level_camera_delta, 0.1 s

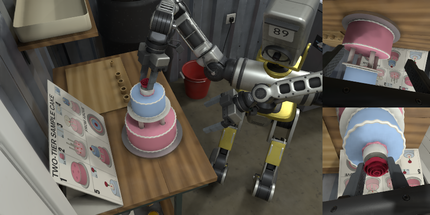R -73 583 680, -28 94 -18, 54 0 -84, 39. L 137 707 630, -76 63 13, -13 4 -99, 110. Base. Camera 862, -3 72 69, 100 4 0

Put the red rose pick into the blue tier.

R500501500500500500531 L500500500500500500500 B500500500
